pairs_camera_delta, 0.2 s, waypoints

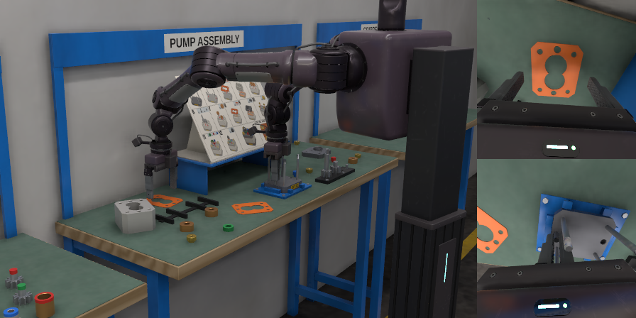R 121 57 1891, -1 97 25, 38 -23 89, 9. L -239 95 1810, -1 97 25, 49 -21 85, 110. Base. Camera 1444, 1 -97 -26

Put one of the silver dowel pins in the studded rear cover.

R: position x=+0 y=+4 z=+1 rotation rx=+0.0 ry=+0.0 rz=+0.1 grip=-8 | L: position x=+0 y=+0 z=+0 | base forward=+0 left=+0 turn_left=+0.0
